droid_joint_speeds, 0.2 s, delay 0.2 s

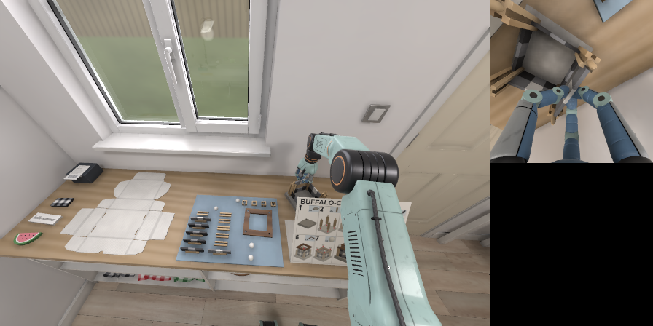R joints 5 55 58 2 58 -31, 647 -57 124, 3 2 -100, 91 42 3, 0, tips 0 -11 145, 4 4 145, -5 4 145. Torso joints 284. Base. Camera 54 215 790, 73 5 -69, 6 -100 0

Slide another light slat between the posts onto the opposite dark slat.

[0.00, 0.13, -0.04, 0.00, -0.08, 0.00, 0.65, 0.000, 0.000, 0.000, 0.000, 0.000, 0.000, 0.000, 0.000, 0.000, 0.000, 0.000, 0.000, 0.00]
